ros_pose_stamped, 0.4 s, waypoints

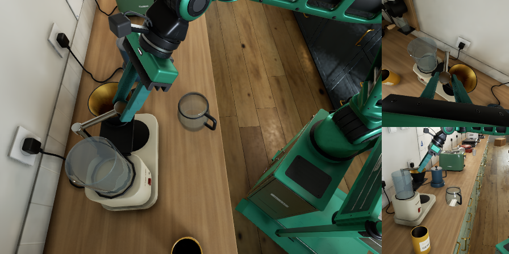R 737 470 285, 22 58 -78, 94 -35 0, 40. Camera 446 554 697, 31 -33 -89, -75 -66 -2
pose: {position: {x: 0.7368, y: 0.4697, z: 0.2854}, orientation: {x: -0.775, y: -0.539, z: -0.270, w: 0.187}}
gripper: {position: 0.0402}

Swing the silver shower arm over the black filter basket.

pose: {position: {x: 0.7895, y: 0.4661, z: 0.2853}, orientation: {x: -0.734, y: -0.592, z: -0.260, w: 0.208}}
gripper: {position: 0.0401}
